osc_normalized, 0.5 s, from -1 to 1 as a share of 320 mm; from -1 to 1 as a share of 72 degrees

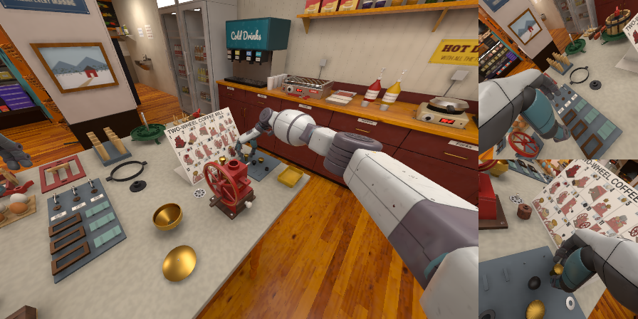R 931 -307 52, -1 0 -100, 37 93 -1, 32, tips 22 32 153, 34 84 155, 9 84 154. L 666 424 336, 0 0 -100, -98 -18 0, 83, tips 22 -6 153, 34 -109 155, 9 -109 154. Base. Head -18 37. Camera 213 -27 602, 76 -25 -61, -31 -95 0

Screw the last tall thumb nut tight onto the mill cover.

[0.000, -0.001, -0.001, 0.000, 0.000, 0.003, 0.71, 0.001, 0.019, 0.000, 0.000, -0.024, 0.000, 0.000, -0.025, 0.000, 0.000, 0.000, 0.000, 0.000, 0.000, 0.000, -0.39, 0.000, 0.000, 0.000, 0.000, 0.000, 0.000, 0.000, 0.000, 0.000, 0.000, 0.000, 0.000, 0.000, 0.000]
